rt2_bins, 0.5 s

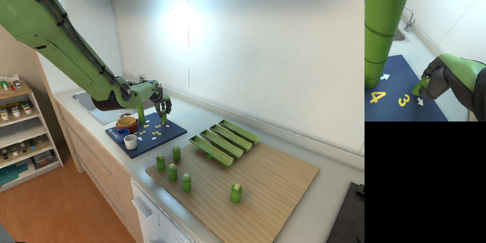R 644 -293 79, 12 -3 -99, 96 -27 12, 24, tips 15 26 124, 22 65 125, 3 66 125, -12 61 122. Base. Camera -266 -493 532, 87 9 -48, 9 -100 -3

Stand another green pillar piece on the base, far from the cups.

0 128 128 120 129 129 128 231 128 128 128 128 128 128 128 128 128 128 128 128 128 128 128
